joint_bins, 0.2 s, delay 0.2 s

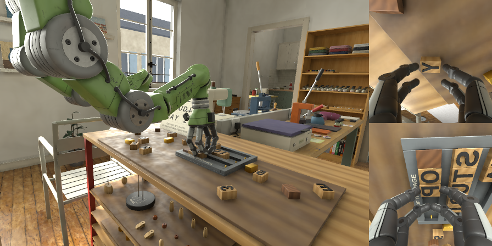R joints -16 8 26 78 108 150 124, 513 -118 45, 2 -17 -98, 99 10 0, 34, tips 18 -25 147, 18 25 147, -18 7 141, -18 -7 141. L joints 16 -4 45 67 107 154 159, 453 333 38, -16 8 -98, -46 -89 0, 46, tips 18 31 147, 18 -31 147, -18 -31 147, -18 31 147. Torso joints 712. Base. Camera 42 -614 285, 60 78 -20, 80 -60 3

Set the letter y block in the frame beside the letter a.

128 128 127 128 129 127 129 40 128 122 130 128 137 132 128 128 128 128 128 128 128 128 127 129 128 128 129 77 128 123 128 128 133 128 128 132 128 128 124 128 128 128 128 128
